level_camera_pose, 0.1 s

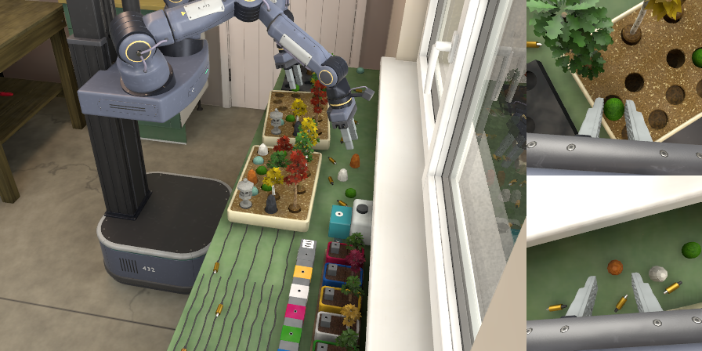R 267 830 1282, 32 94 -12, -36 0 -93, 46. L 120 828 1645, 25 94 -23, -66 0 -75, 28. Base. Camera 917, 0 60 80, 100 -1 0
R567707570532594488464500407046 L530707661525594477434500425028 B500500500

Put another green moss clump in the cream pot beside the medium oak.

L530711661526594477434500425027
